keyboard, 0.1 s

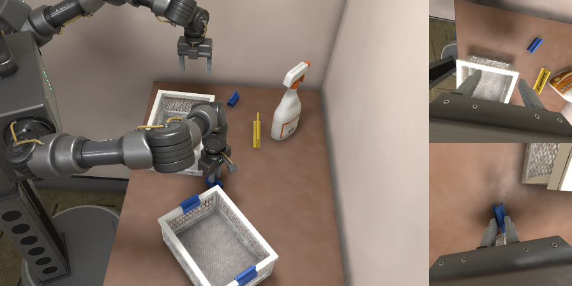R 12 1113 800, 0 100 0, -63 0 -78, 18. L -54 942 1137, 1 100 0, 99 -1 -14, 80. Base. Camera 1166, 1 76 65, 100 -1 0

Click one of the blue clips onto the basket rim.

R> f3 x5
